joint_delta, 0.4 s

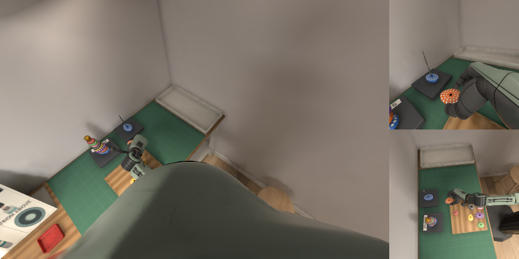R joints -43 -1 102 -31 -59 94, 544 325 107, 34 54 -77, 85 -53 0, 28, tips 20 23 149, 19 87 150, 8 54 76, -13 51 68. Torso joints 735. Base. Camera 99 -9 900, 53 -7 -84, -13 -99 0

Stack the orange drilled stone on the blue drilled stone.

R537611480561441396485t502520497i503480496m500500500r500500500 B500500500
